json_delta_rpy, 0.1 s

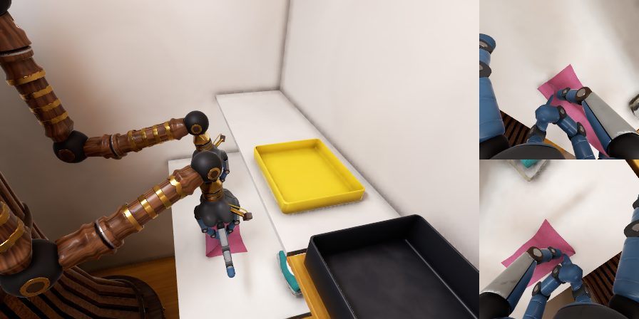R 556 -130 911, 14 -2 -99, -98 14 -14, 0, tips 0 -6 177, 153 0 150, 0 13 180, 26 0 114. L 608 107 911, 22 -3 -98, 97 -6 22, 0, tips 0 5 175, 139 0 161, 0 -13 181, 26 0 113. Camera 395 -660 1615, 30 75 -59, 94 -35 3

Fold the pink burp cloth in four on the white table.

{"right": {"position": {"x": -7.2, "y": 1.2, "z": 2.5}, "rotation": {"roll": 0.0, "pitch": 0.6, "yaw": 0.0}}, "left": {"position": {"x": -7.0, "y": 1.3, "z": 2.3}, "rotation": {"roll": 0.2, "pitch": 0.5, "yaw": 0.0}}}
